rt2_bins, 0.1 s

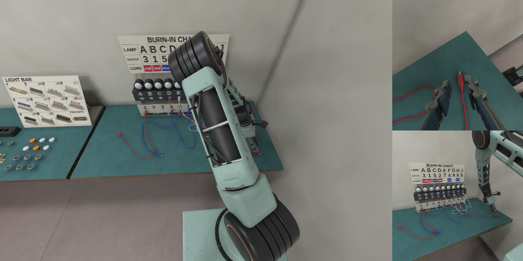R 412 -209 62, -17 -48 -86, -94 33 0, 30. Camera -3 130 708, 64 -4 -77, -6 -100 0

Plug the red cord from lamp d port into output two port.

0 128 128 127 128 128 128 200
